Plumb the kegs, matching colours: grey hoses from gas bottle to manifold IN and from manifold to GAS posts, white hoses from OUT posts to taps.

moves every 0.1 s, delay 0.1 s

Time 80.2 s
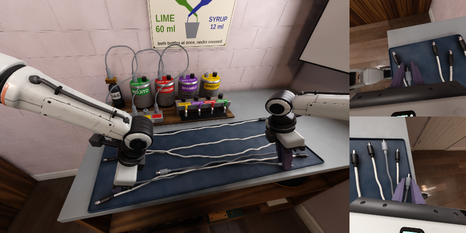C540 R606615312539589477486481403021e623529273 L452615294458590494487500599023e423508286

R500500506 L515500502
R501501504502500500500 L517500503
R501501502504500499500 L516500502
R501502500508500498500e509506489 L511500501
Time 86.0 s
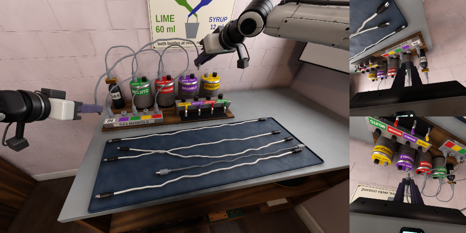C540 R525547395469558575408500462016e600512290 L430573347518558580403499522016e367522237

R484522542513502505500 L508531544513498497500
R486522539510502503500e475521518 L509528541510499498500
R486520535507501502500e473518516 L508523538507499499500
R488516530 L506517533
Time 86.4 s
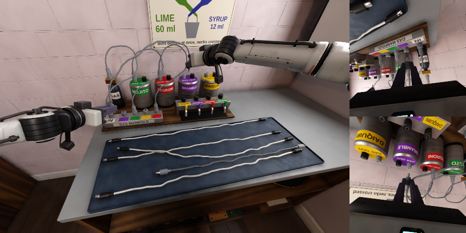C540 R517556414468541585406499465016e588523299 L434587367517542589402500519016e373534256

R492514526 L506514528
R494511519 L505511521
R496510513 L503508515
R497506507 L501505508
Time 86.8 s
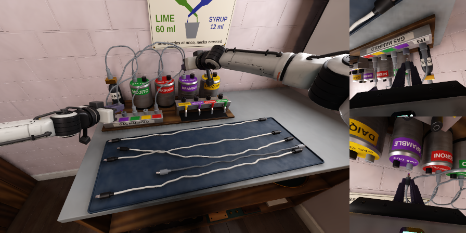C540 R514561422468541585406500465016e579527303 L436592376517542589402499519016e377537262

R499504503 L500504503
R500502501
hold
R500501500 L500500500
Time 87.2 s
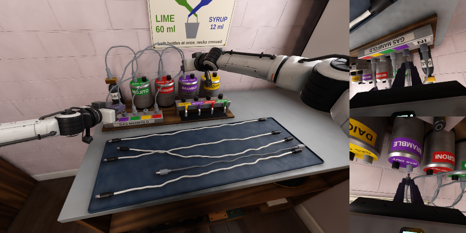C540 R514563424468541586406500465016e577529304 L436593378517542589402499519016e379539264

hold
hold
L500500500500500499500
hold
L500500500
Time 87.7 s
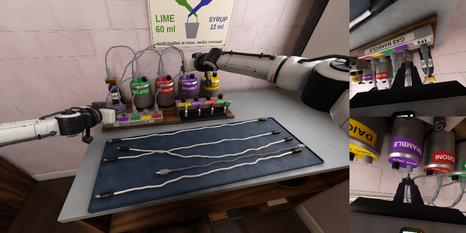C540 R514563424468541586406500465016e577529304 L436593378517541589402500519016e378539264

R500501500 L500501500
R500502500500501500500 L501503500
R500503500 L501503500
R500503500 L500503500
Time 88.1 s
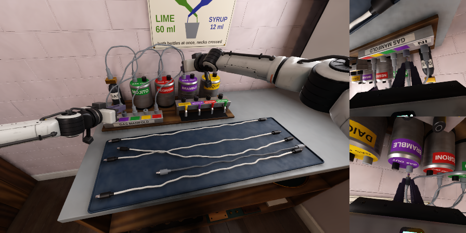C540 R514564424469541586406500466016e577529304 L436594378517541589402500519016e379540264

R500504500 L500505500e501499502
R500506500 L500506500
R500509499499500499500 L500507499499500500500
R500512499498500499500 L499511499498500500500
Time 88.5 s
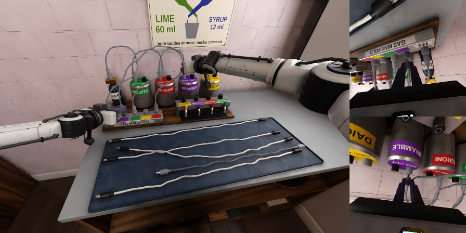C540 R514565424469540586406500466016e577530304 L436596378517541589402500519016e379540265

R500512500 L500510499498500500500
hold
R500510500
hold
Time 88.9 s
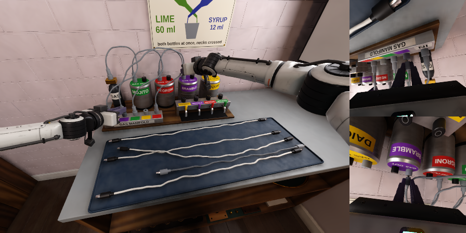C540 R514566424469541586406500466016e576531305 L436597378517542589402500518016e379541265

L500507499
R500509500 L500512498497500500500
R500510500497500499500 L500518497496500500500
L500522496495500500500
L500525495493500500500
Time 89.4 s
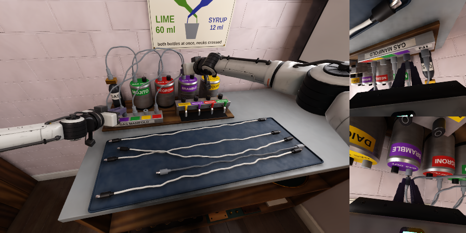C540 R514567425469541586406500465016e576531305 L436598378517541590402500518016e379542266

L500529495
L500533494492500501500
R500515499497500499500 L500533494
R500521499495500499500 L500532494
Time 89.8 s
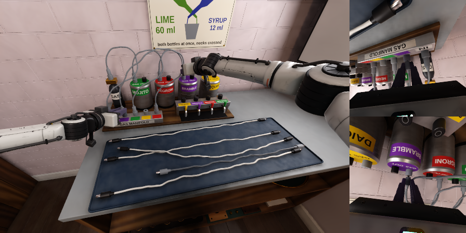C540 R513567425469541586406500465016e575531305 L436598379516542589402500518016e379542266

R500527499494500498500 L500524496494501500500
R500531498493501497500 L500515498497501500500
R501535498 L501508499499500500500
R501536498492500497500 L501503500500500500500
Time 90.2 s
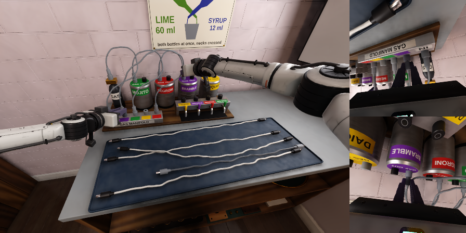C540 R514568425469541586406500466016e576532306 L436598379517542589402500518016e379542266

R501537497 L501502500
R501536497e495504501
R501526498495500498500e497502502 L501501500
R501515499497500499500 Le499497499
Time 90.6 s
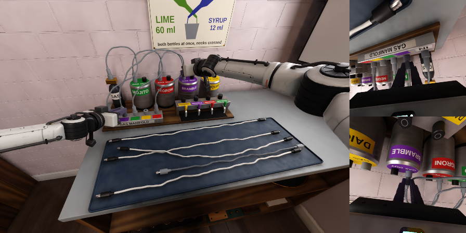C540 R514568425468541586406500465016e575532305 L436598379517542589402500518016e379543266

R500506500499500499500 L501500500
R500498500501500500500 L501499501501500500500
R499496500
hold
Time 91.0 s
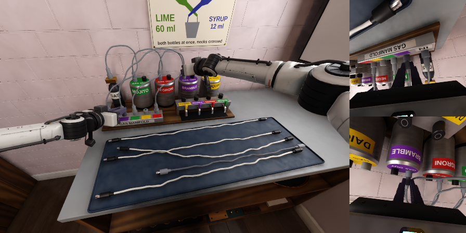C540 R514567424469541586406500466016e577531304 L436597378517542589402500518016e379541265

hold
R499496500501500501511 L500499501501501500511
hold
hold
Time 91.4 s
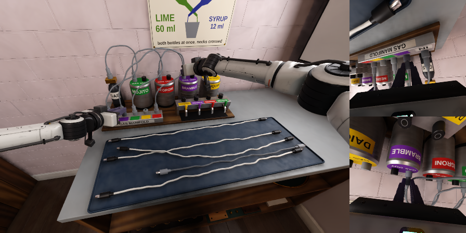C540 R514568424469541586406500466016e577531304 L436598377517542589402500519016e379541264

hold
L501499501
hold
R501502500
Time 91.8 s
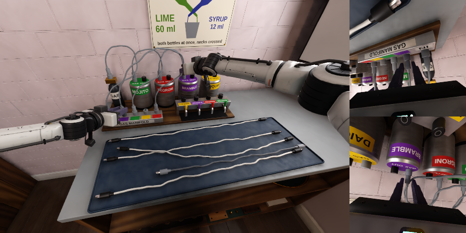C540 R513566424468540586406500466027e577531304 L436597378517541590402500519027e379541265

hold
hold
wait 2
R502498495 L499499497
R505494487 L498498494
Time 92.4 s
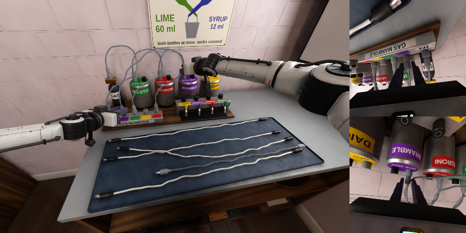C540 R514567424468540586406500466027e577531304 L436597378517541590402500519027e379542265

R509488477e527489491 L498495489
R513485468e534485487 L498493485
R516482459 L497491481
R518479453 L497491479
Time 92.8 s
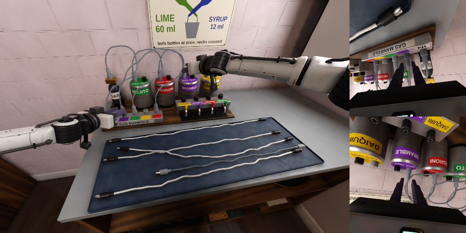C540 R519560410469540586406500466027e593526298 L435594371517541590402500519027e375540259

R519478451499499499500 L497490478
R518480454 L498491479
R511488471 L498495487
Re506498495 Le497507494
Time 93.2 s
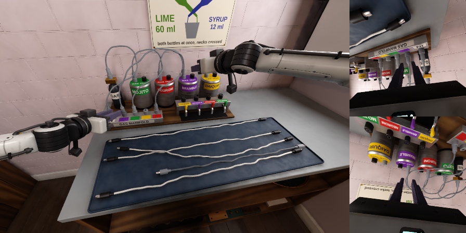C540 R526552392468540586406500465027e605523290 L434591363517541590402500519027e372539254

R500502500 L500501501499500500500e498512496
Re499496500 Le498514497
R505498492499499498497 L502499494499501501497
R517492473498497495497 L507497482497503504500
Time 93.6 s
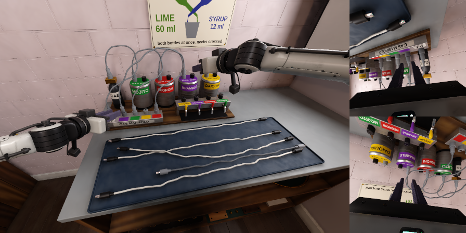C540 R526552391468541586406501465027e607522288 L434591363517542589402500519027e371543251

R529491458495494491500 L515495471493505507500
R537495455492490487500 L523497464489508511500
R541503460490488483500 L529501464487511513500
R541511466489486480500 L532504469484512515500
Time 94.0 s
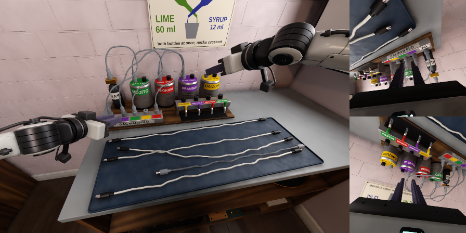C540 R539549374467553578412512455024e618519276 L441590350519554582405490529024e370539250

R540516472488484479500 L533505474483513517500
R539520477487484478500 L532505478482514517500
R538522481487484478500e501496496 L530505482482514517500
R538522483487484478500e498494500 L529505484482514517500
